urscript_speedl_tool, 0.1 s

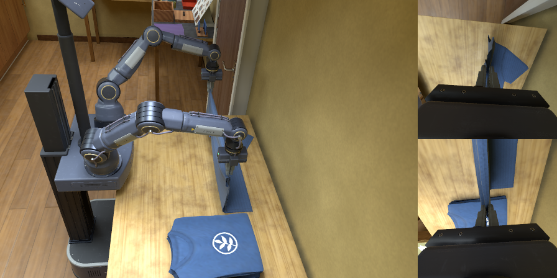R 166 942 897, 1 100 0, 99 -1 13, 5. L 90 942 1511, 0 100 0, 99 0 13, 6. Base. Camera 1206, 6 65 76, 100 -9 0

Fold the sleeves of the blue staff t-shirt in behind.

speedl(in_tool([-0.003, -0.028, 0.023, 0.00, 0.00, 0.00]), a=5) # right
rq_move(240) # right
speedl(in_tool([0.001, -0.033, 0.022, -0.03, -0.02, 0.00]), a=5) # left
rq_move(239) # left
set_base([0.000, 0.000, 0.00])
